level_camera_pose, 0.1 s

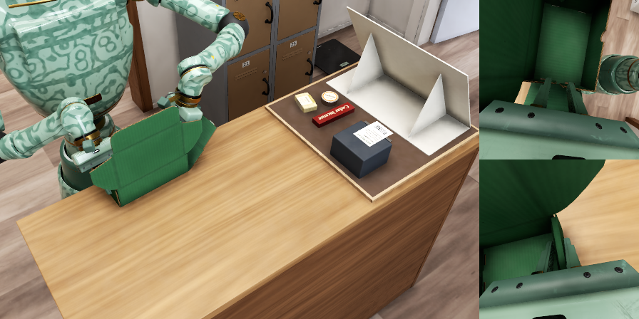R -333 1015 867, 40 79 -47, -80 4 -60, 20. L -181 978 1008, -32 92 -22, -56 1 83, 31. Base. Camera 1052, 0 72 69, 100 0 0
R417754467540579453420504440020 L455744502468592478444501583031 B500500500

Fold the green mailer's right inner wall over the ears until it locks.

R416754466537580452420502440011 L455747502469593479443500582033
